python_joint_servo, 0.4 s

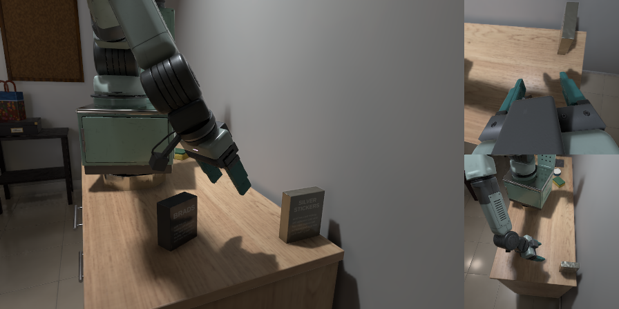R joints -4 53 23 99 23 42 -124, 401 243 138, -32 47 -82, 82 57 0, 72. Camera 949 155 335, -95 16 -25, 16 99 4
arm.servo_j([-0.062, 0.931, 0.393, 1.727, 0.405, 0.739, -2.173])
arm.gripper.move(0.072)

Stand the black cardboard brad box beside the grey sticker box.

arm.servo_j([0.074, 0.910, 0.355, 1.768, 0.282, 0.839, -2.357])
